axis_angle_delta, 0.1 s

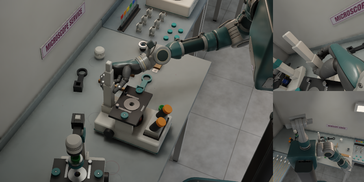R 516 -76 170, 30 89 -34, 95 -32 2, 25, tips 16 28 124, 24 68 125, 6 68 125, -10 43 56, -22 42 51. Base. Camera 385 862 1186, 3 -68 -73, -99 -9 5

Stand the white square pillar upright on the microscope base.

position: 0.0 0.0 0.0; rotation: 0.54 0.84 0.05 0.1; gripper: 1.0; thumb: 0.0 1.2 -0.3; index: 0.0 -0.6 -0.1; middle: -0.1 -0.7 -0.2; ring: 0.0 0.0 0.0; little: 0.0 0.0 0.0
base: 0.0 0.0 0.0
